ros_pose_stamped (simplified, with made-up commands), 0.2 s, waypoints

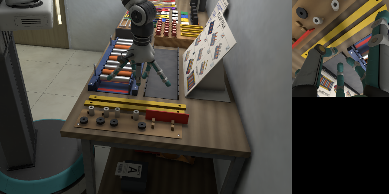R 465 -405 914, 1 5 -100, 37 93 5, 35, tips 0 -26 147, 109 -35 133, 15 21 147, -15 21 146, -111 -36 131. Base. Camera 221 -1242 1425, 26 78 -56, 96 -27 6
pose: {position: {x: 0.4651, y: -0.4054, z: 0.9142}, orientation: {x: 0.187, y: 0.982, z: 0.023, w: 0.001}}
gripper: {position: 0.0355}
thumb: {thumb_x: 0.0000, thumb_y: -0.0255, thumb_z: 0.1466}
index: {index_x: 0.1087, index_y: -0.0353, index_z: 0.1329}
middle: {middle_x: 0.0150, middle_y: 0.0207, middle_z: 0.1465}
ring: {ring_x: -0.0154, ring_y: 0.0211, ring_z: 0.1463}
little: {little_x: -0.1109, little_y: -0.0361, little_z: 0.1310}
base: {forward: 0.0000, left: 0.0000, turn_left: 0.000}

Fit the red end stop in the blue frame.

pose: {position: {x: 0.4890, y: -0.4531, z: 0.9129}, orientation: {x: 0.187, y: 0.982, z: 0.014, w: 0.001}}
gripper: {position: 0.0356}
thumb: {thumb_x: 0.0000, thumb_y: -0.0259, thumb_z: 0.1469}
index: {index_x: 0.1126, index_y: -0.0365, index_z: 0.1290}
middle: {middle_x: 0.0147, middle_y: 0.0203, middle_z: 0.1467}
ring: {ring_x: -0.0154, ring_y: 0.0209, ring_z: 0.1461}
little: {little_x: -0.1132, little_y: -0.0368, little_z: 0.1287}
base: {forward: 0.0001, left: 0.0002, turn_left: 0.000}
